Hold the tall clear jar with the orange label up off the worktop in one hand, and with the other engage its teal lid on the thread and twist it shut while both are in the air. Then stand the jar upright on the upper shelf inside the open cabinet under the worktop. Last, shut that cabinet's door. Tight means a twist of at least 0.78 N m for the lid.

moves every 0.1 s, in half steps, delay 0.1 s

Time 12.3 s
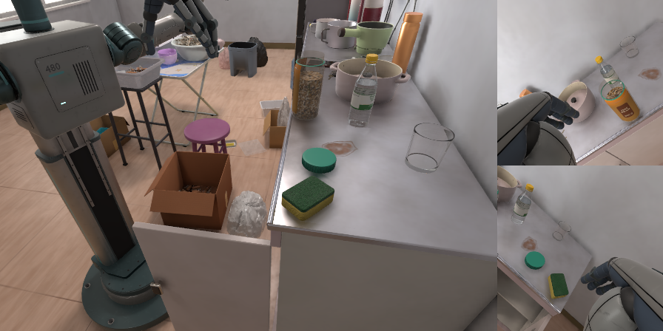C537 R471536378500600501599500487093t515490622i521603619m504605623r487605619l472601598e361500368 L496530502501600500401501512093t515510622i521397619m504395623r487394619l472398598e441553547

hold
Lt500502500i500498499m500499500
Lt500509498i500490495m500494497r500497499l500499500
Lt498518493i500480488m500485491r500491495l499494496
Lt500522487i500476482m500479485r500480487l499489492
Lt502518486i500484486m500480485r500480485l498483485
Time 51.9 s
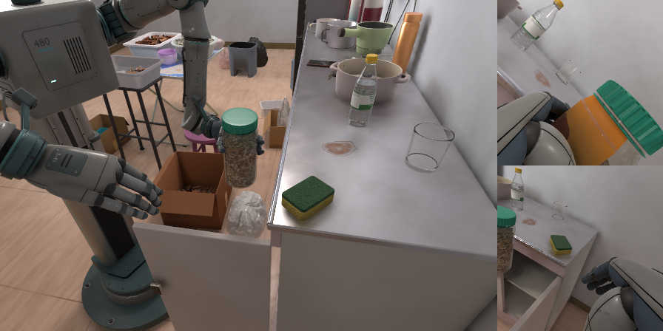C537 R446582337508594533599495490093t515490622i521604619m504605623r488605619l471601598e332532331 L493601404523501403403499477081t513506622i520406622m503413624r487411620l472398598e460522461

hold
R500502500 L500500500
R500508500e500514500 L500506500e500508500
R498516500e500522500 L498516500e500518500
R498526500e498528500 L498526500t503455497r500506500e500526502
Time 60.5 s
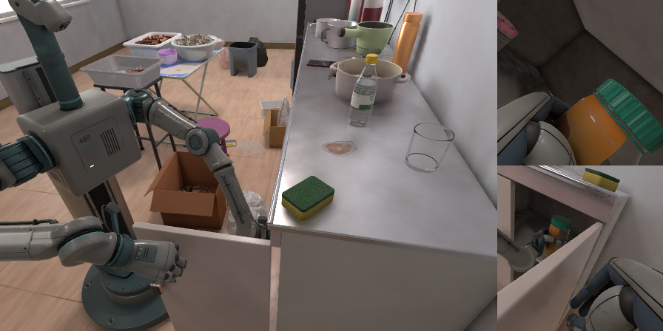C537 R451650351506594533600496493005t515538622i521558622m504557623r487559620l472560608e337597331 L548679392578496438438501422083t515506622i521404621m504413624r488411620l472398598e457629452

Lt500503500i500498500m500496500r500496500l500496497
Lt500507498i500493498m500489500r500489500l500492494
Lt500515493i500482491m500473493r500478495l497483484
L500500500t505522488i500481490m500477493r500480494l498487488
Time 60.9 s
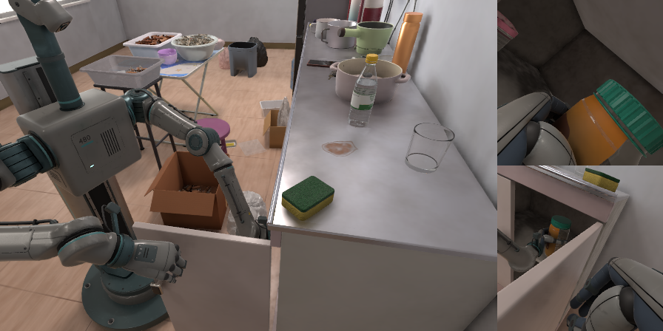C537 R451650351506594533600496493005t515538622i521558622m504557623r487559620l472560608e337597331 L548679392578496438438501422093t515513621i521398620m504404624r488403620l472391593e457629452

Lt498511494i500488493m500486494r500487495l499495495
Lt499498500i500498498l501503503
Lt498491504i500504501l501506506
L498500502l501507507
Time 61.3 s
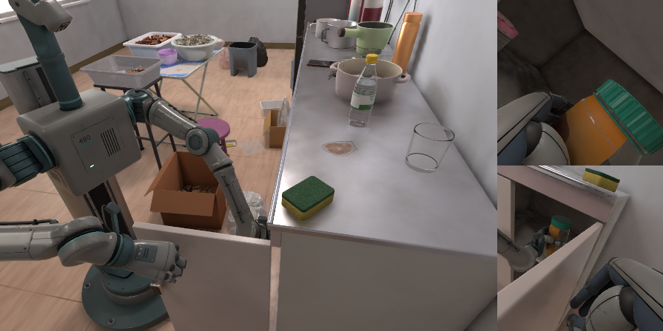C537 R451650351506594533600496493005t515538622i521558622m504557623r487559620l472560608e337597331 L548679392578496438438501422093t515526614i521383612m503385617r488386614l471383585e457629452

L491500505t500496501i500503501l500504504
L484500512l500503503
L472498522l500501501
L461498531
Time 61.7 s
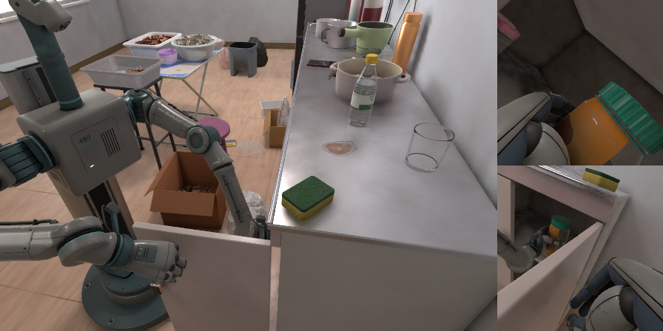C537 R451650351506594533600496493005t515538622i521558622m504557623r487559620l472560608e337597331 L546679394578496437437501422093t515519617i521387614m503385617r488386614l471389592e459624454

L452496537
L449496541
L454496538
L463498531
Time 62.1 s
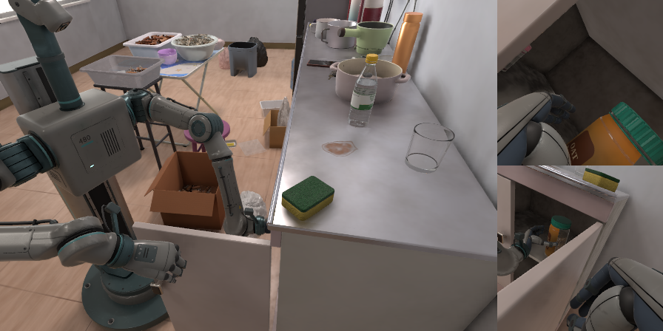C537 R451650351506594533600496493005t515538622i521558622m504557623r487559620l472560608e337597331 L536678402578497437437501422093t515519617i521387614m503385617r488386614l471390592e462614456

L475500521
L486500512
hold
hold
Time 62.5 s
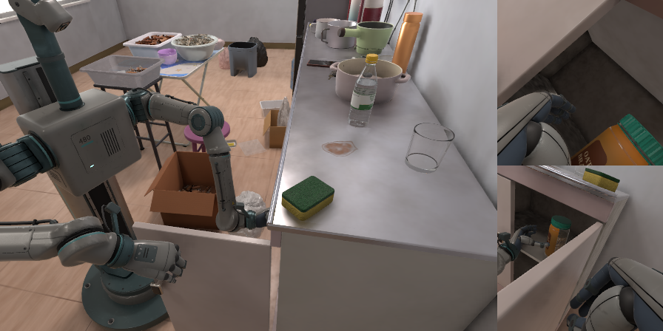C537 R451650351506594533600496493005t515538622i521558622m504557623r487559620l472560608e337597331 L531678406578497437437501422093t515519617i521387614m503385617r488386614l471390592e462612456

L500500500
hold
L496500501
L486500502502500502500
L469500507505500507500
